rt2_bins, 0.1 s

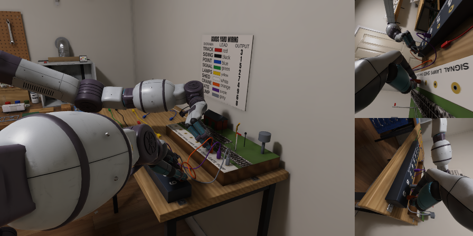R 683 -303 69, 71 -8 -70, 16 99 5, 0, tips 22 47 152, 25 72 155, 9 56 79. L 848 -197 79, 25 -68 -69, 79 56 -25, 0, tips 17 -46 152, 24 -70 155, 9 -56 78. Base. Camera 417 -832 445, 41 85 -33, 90 -43 1

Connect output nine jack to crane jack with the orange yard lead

0 128 128 130 128 128 128 255 128 128 128 128 128 128 128 128 128 128 128 129 128 128 128 255 128 128 128 128 128 128 128 128 128 128 128 128
